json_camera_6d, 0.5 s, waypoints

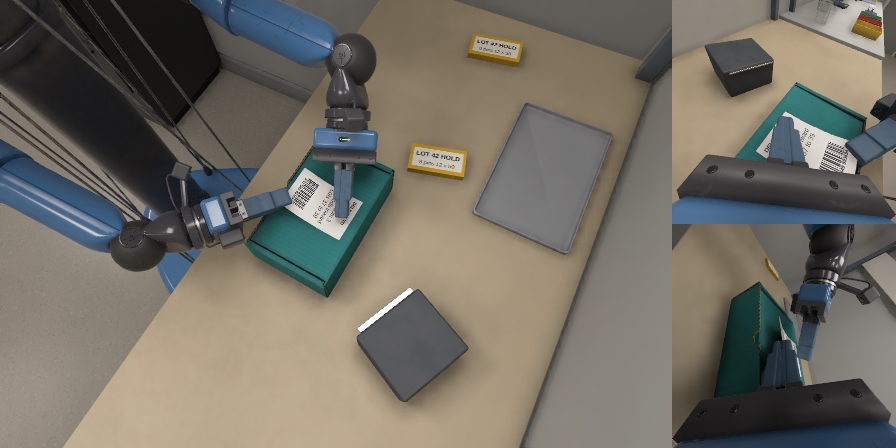R -87 -41 654, 90 -33 28, 23 -20 -95, 0. L 10 -23 639, -6 98 17, -99 -8 10, 0. Base. Camera 679, -7 -38 -92
{"right": {"position": [-0.087, -0.041, 0.654], "rotation": [-0.370, -0.923, 0.105, 0.227, -0.200, -0.953], "gripper": 0.000}, "left": {"position": [0.010, -0.023, 0.639], "rotation": [-0.114, 0.166, -0.979, -0.992, -0.076, 0.103], "gripper": 0.000}, "base": [0.000, 0.000, 0.000]}

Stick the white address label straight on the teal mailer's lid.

{"right": {"position": [-0.087, -0.041, 0.654], "rotation": [-0.378, -0.920, 0.104, 0.228, -0.202, -0.952], "gripper": 0.008}, "left": {"position": [0.010, -0.020, 0.647], "rotation": [-0.114, 0.166, -0.980, -0.992, -0.076, 0.103], "gripper": 0.000}, "base": [0.000, 0.000, 0.000]}
